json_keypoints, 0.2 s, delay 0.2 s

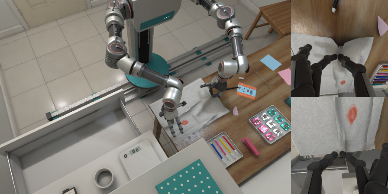R 732 -283 812, 3 0 -100, 100 2 3, 4, tips 0 -14 144, 23 102 129, 0 8 147, -23 98 134. L 730 41 812, 9 -7 -99, 100 1 9, 0, tips 0 4 145, 23 -78 145, 0 -13 146, -23 -87 141. Base. Camera 1056 -612 1857, -43 24 -87, 48 88 1
{"right": {"points": [727.6, -283.4, 932.1, 719.6, -283.6, 811.8, 743.4, -283.2, 812.6], "thumb": [0.0, -13.8, 144.2], "index": [23.0, 102.4, 129.1], "middle": [0.0, 7.7, 147.4], "ring": [-23.0, 97.6, 133.6]}, "left": {"points": [719.1, 49.4, 931.6, 739.8, 41.4, 813.2, 719.8, 41.1, 811.4], "thumb": [0.0, 3.8, 145.1], "index": [23.0, -77.7, 144.9], "middle": [0.0, -12.6, 146.2], "ring": [-23.0, -87.0, 141.3]}, "base": [0.0, 0.0, 0.000]}

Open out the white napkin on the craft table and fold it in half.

{"right": {"points": [730.1, -284.2, 926.7, 716.2, -284.2, 806.3, 749.7, -283.7, 807.1], "thumb": [0.0, -26.7, 144.2], "index": [23.0, 102.5, 129.9], "middle": [0.0, 20.5, 146.3], "ring": [-23.0, 101.4, 129.7]}, "left": {"thumb": [0.0, -31.6, 117.6], "index": [23.0, -77.4, 145.0], "middle": [0.0, 36.4, 106.5], "ring": [-23.0, -87.1, 141.2]}}
